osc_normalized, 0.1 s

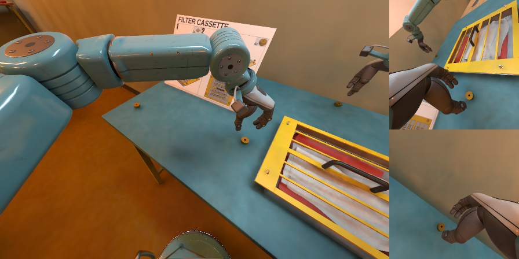R 648 -619 90, 0 1 -100, 74 -67 0, 46, tips 15 17 124, 24 77 125, 6 77 125. L 456 -161 89, 0 1 -100, -23 97 1, 46, tips 15 -16 124, 24 -77 125, 7 -77 125. Base. Head 0 50. Camera 198 0 377, 64 0 -77, 0 -100 0

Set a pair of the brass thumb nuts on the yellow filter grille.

[0.004, -0.015, -0.040, 0.000, 0.000, 0.000, 0.04, 0.000, 0.000, 0.000, 0.000, 0.000, 0.000, 0.000, 0.000, 0.000, -0.005, -0.016, -0.043, 0.000, 0.000, 0.000, 0.05, 0.000, 0.000, 0.000, 0.000, 0.000, 0.000, 0.000, 0.000, 0.000, 0.000, 0.000, 0.000, 0.000, 0.000]
